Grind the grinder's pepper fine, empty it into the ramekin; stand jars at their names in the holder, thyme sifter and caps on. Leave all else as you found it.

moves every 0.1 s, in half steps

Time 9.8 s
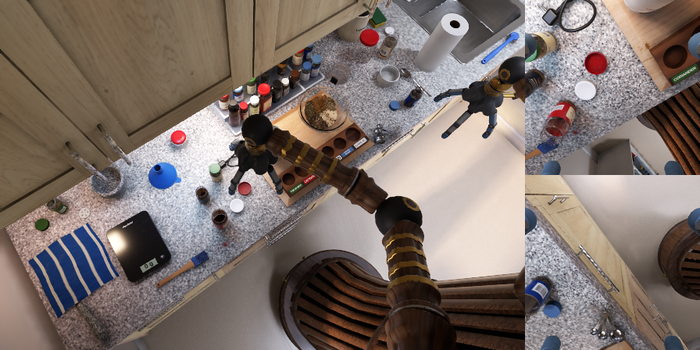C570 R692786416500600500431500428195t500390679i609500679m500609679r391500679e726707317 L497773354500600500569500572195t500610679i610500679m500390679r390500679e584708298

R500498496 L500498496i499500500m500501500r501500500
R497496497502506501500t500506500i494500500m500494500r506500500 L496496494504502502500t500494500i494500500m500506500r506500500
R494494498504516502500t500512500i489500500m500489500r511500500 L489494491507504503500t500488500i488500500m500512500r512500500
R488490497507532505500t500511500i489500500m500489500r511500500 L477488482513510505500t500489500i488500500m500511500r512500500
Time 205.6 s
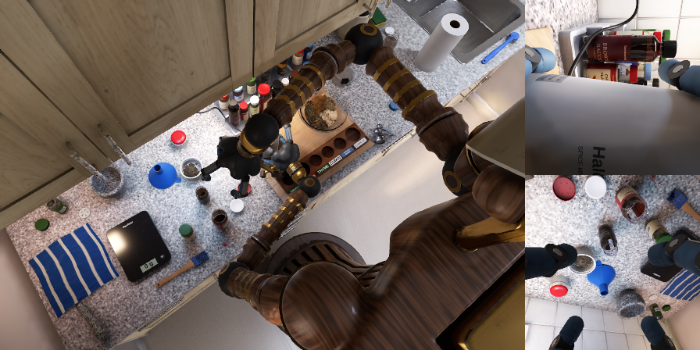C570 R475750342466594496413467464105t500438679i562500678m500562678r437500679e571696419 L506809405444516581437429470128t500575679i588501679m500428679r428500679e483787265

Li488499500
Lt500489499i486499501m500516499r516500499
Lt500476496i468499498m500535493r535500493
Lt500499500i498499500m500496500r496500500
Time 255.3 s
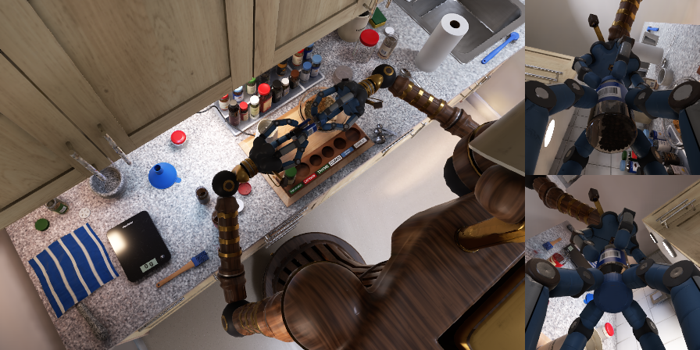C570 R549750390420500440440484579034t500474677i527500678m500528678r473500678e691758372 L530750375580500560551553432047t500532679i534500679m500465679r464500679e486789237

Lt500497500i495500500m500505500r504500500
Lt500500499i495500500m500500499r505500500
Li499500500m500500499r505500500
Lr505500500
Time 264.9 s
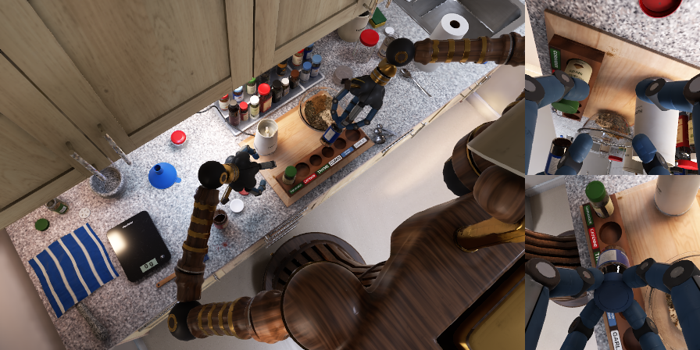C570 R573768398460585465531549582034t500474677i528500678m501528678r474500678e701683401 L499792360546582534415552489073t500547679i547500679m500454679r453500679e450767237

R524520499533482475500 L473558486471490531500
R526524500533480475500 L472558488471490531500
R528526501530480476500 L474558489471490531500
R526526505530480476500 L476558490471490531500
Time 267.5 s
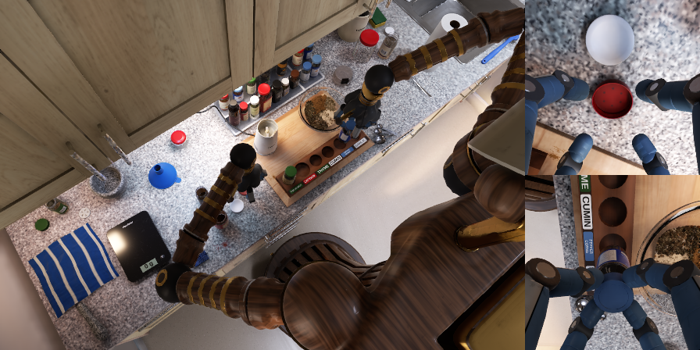C570 R584783402499600500515501599034t500474677i528500678m501528678r474500678e675663417 L487818355500600500407500464073t500547679i547500679m500454679r453500679e442757261

R493530491
R494528493
R498524495
R500520496e486516507
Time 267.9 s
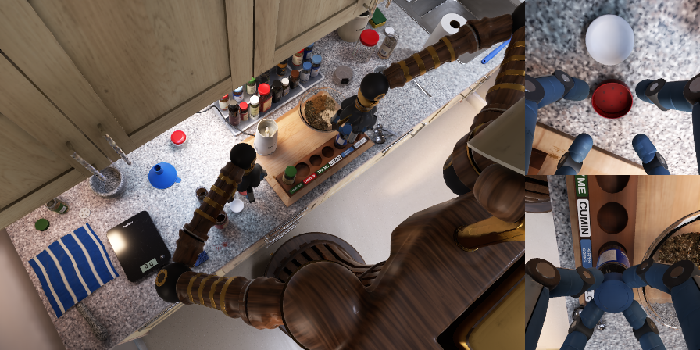C570 R583790401499600500515500599034t500474677i528500678m501528678r474500678e673670419 L486818355500600500407500464073t500547679i547500679m500454679r453500679e442757261

R500520496
R499520497
R499520497
R502518496
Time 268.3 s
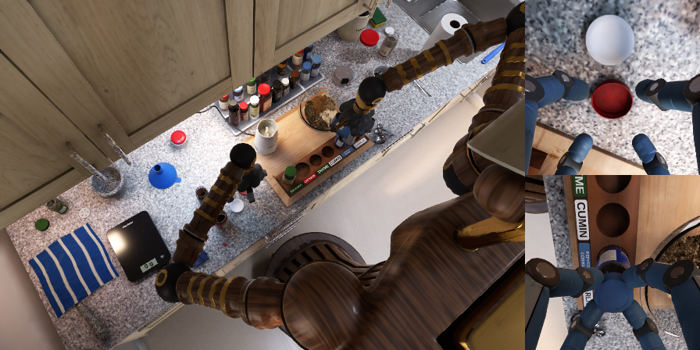C570 R583795401499600500515500599034t500474677i528500678m501528678r474500678e672673420 L486818355500600500407500464073t500547679i547500679m500454679r453500679e442757261

R502512496
R501506498
R499502497
R499500497
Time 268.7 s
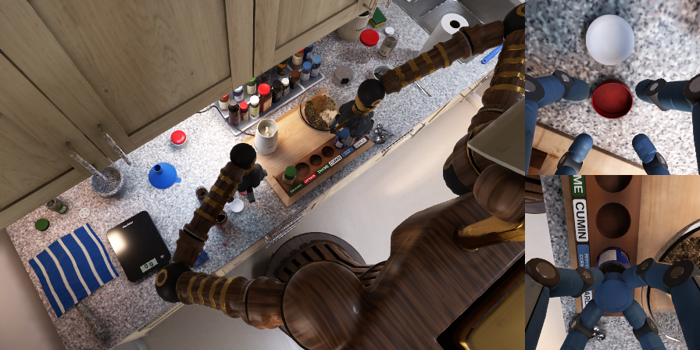C570 R583797401499600500515500599034t500474677i528500678m501528678r474500678e672675420 L487818355500600500407500464073t500547679i547500679m500454679r453500679e442757261

hold
hold
Rt501521489i466503479m500468481r532498480 L501506498
Rt500507497i487501495m500488495r512499495 L501514498
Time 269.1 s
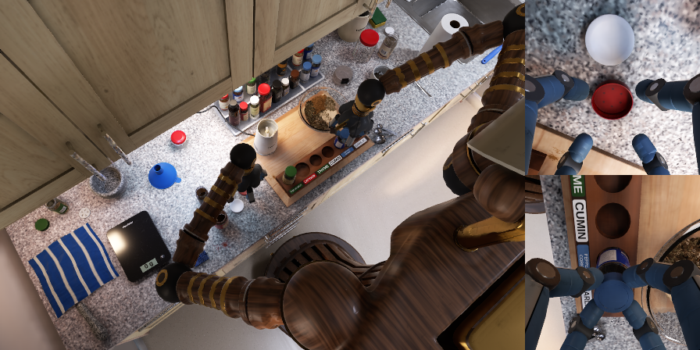C570 R583797401499600500515500599035t500473678i528500678m501528678r474500678e672676420 L487819355500600500407500464073t500547679i547500679m500454679r453500679e442758261

Rt500499500i501500500m500501500r500500501 L501520498
Rr499500500 L501524498
Rt500499499i501500499m500501499r499500499 L499526497
Rt500498499i501500499m500501499r499500498 L499526497
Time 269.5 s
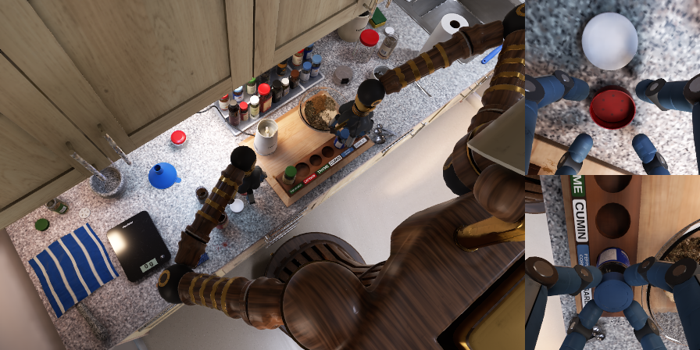C570 R583797401499600500515500599040t500471678i530500678m501531678r471500679e672676420 L487824355500600500407500464073t500547679i547500679m500454679r453500679e443759261

R500496496t500494500i505500500m500505500r494500499 L501520498
R500490496t500492501i507500501m500507501r491500500 L501514498
R501476498t500495501r493500501 L499510497
R501466498i503500500m500503500e494468498 L500508496
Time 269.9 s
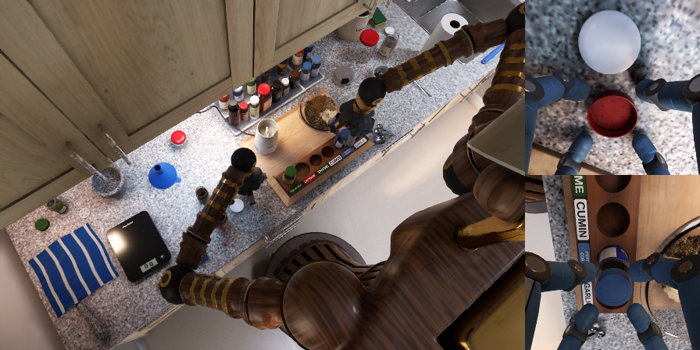C570 R583794401499600501515500599054t500463679i537500679m501537679r463500679e673674420 L487828355500600500407500464073t500547679i547500679m500454679r453500679e444760260

R500468496e496468498
R498476495t500499500e498480499
R499486497m499500500e498494499
hold
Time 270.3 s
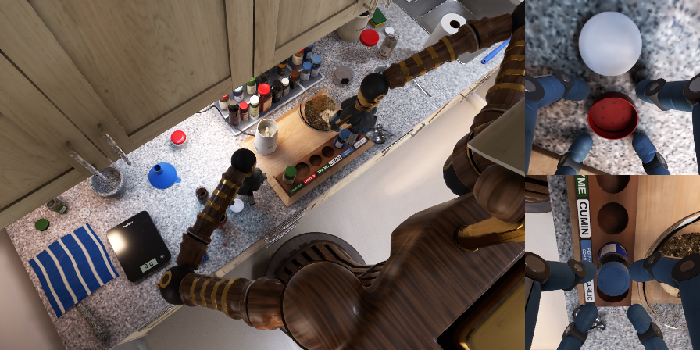C570 R583789401499600501515500599055t500463679i537500679m500537678r463500679e673669419 L487828355500600500407500464073t500547679i547500679m500454679r453500679e444760260

hold
Lt500497500i498500500m500503500r502500500
R500498496 Lt500495500i495500500m500505500r504500500
Lt500495500
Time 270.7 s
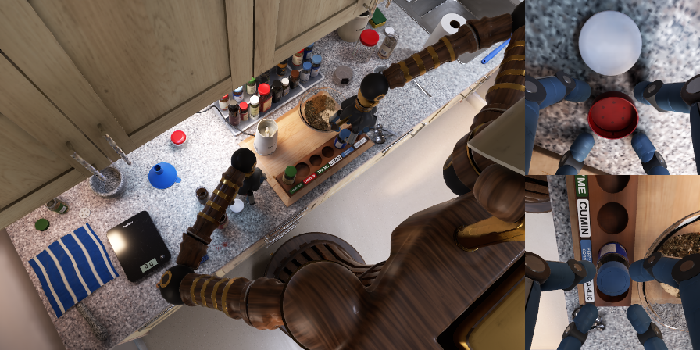C570 R583789401499600500515500599055t500463679i537500679m500537678r463500679e673669419 L487828355500600500407500464067t500543679i544500679m500457679r456500679e444760260

Lt500495500i495500500m500505500r504500500
Lt500495500i495500500m500505500r504500500
Lt500495500i495500500m500505500r504500500
Lt500495500i495500500m500505500r504500500
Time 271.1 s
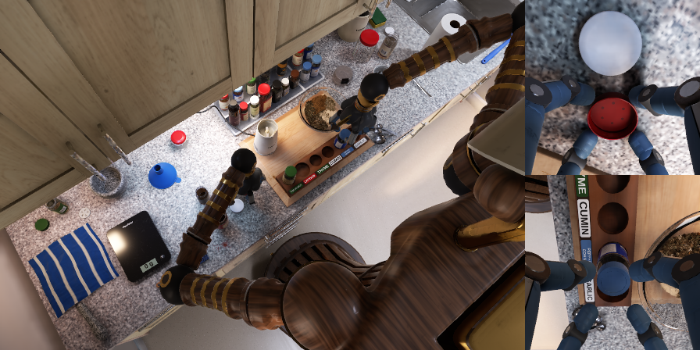C570 R583789401499600500515500599055t500463679i537500679m500537678r463500679e673669419 L487828355500600500407500464055t500537679i538500679m500462679r460500679e444760260

Lt500495500i495500500m500505500r504500500
Lt500495500i495500500m500505500r504500500
Lt500501500i495500500m500500499r504500500
L499500497i500500499m500500499r504500500
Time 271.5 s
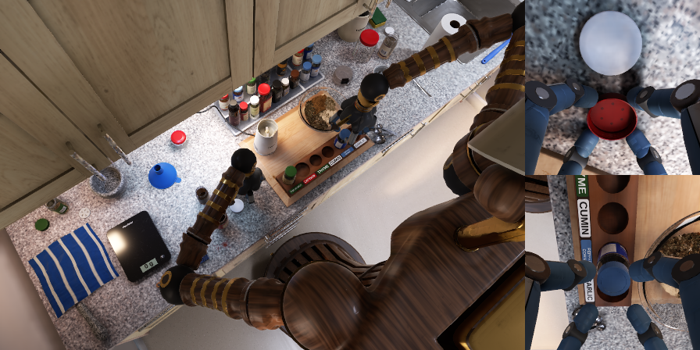C570 R583789401499600500515500599055t500463679i537500679m500537678r463500679e673669419 L487828355500600500407500464053t500535679i534500679m500463679r464500679e444760260

Lt500501499i501500499r504500500
Lt500493497i491500496m500509497r506500497
Lt500487496i483500494m500517494r513500494
Lt500484493i477500490m500523490r519500490
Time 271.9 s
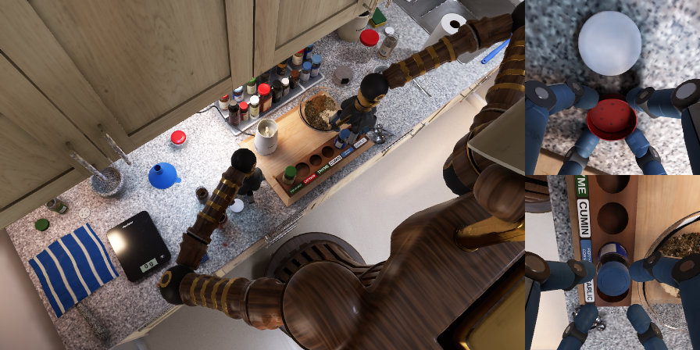C570 R583789401499600500515500599055t500463679i537500679m500537678r463500679e673669419 L487828355500600500407500464049t500533679i534500678m500465678r466500678e444760260

Lt500485494
hold
Lr519501492
hold
hold
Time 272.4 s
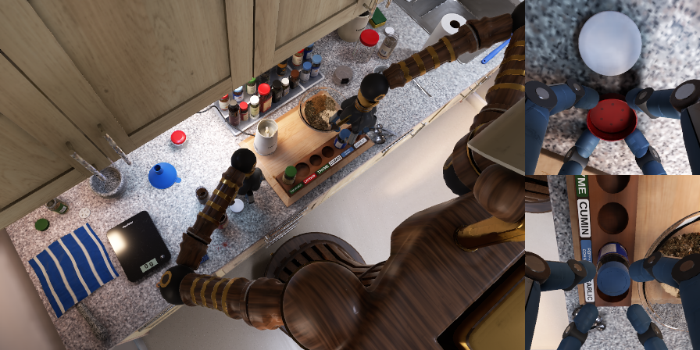C570 R583789401499600500515500599055t500463679i537500679m500537678r463500679e673669419 L487828355500600500407500464048t500533679i533500678m500465678r466499678e444760260

hold
hold
R499492497 L499494497
R497484497499498502500t500497500i504500500m500504500r496500500 L499486497
R491474492496494505500t500493500i508500500m500508500r492500500 L502472496503502497500
